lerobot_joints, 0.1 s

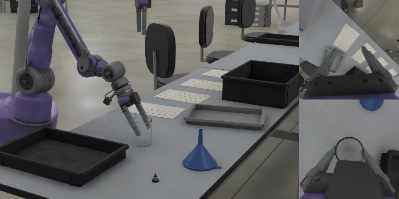R joints 42 5 137 7 54 -2, 307 -484 59, 39 -32 -86, -64 -76 0, 80. L joints -31 14 66 -4 83 32, 408 -68 357, 0 0 -100, 0 100 0, 80. Torso joints 274. Camera -121 -2162 692, 25 92 -29, 97 -26 0
{"right_j1.pos": 41.7, "right_j2.pos": 5.4, "right_j3.pos": 137.3, "right_j4.pos": 7.1, "right_j5.pos": 53.5, "right_j6.pos": -2.4, "right_grip.pos": 100, "left_j1.pos": -31.4, "left_j2.pos": 13.6, "left_j3.pos": 65.7, "left_j4.pos": -4.4, "left_j5.pos": 82.8, "left_j6.pos": 31.7, "left_grip.pos": 100, "t1.pos": 273.6}

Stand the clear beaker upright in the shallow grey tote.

{"right_j1.pos": 41.8, "right_j2.pos": 5.5, "right_j3.pos": 137.0, "right_j4.pos": 7.3, "right_j5.pos": 54.0, "right_j6.pos": -2.5, "right_grip.pos": 50, "left_j1.pos": -31.4, "left_j2.pos": 13.6, "left_j3.pos": 65.7, "left_j4.pos": -4.4, "left_j5.pos": 82.8, "left_j6.pos": 31.7, "left_grip.pos": 100, "t1.pos": 273.6}
